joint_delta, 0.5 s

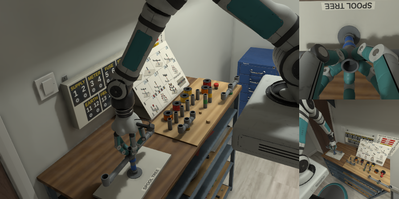R joints -22 41 107 3 32 -19, 529 196 135, -2 2 -100, 78 62 0, 21, tips 0 -17 146, 18 -5 146, 12 16 147, -11 15 146, -16 -5 146. Torso joints 861. Base. Camera 12 757 767, 51 -70 -50, -84 -54 -10

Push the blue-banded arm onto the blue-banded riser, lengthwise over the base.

R500530490501480498485t500519489i473508481m481478482r518481483l523506485 B500500500
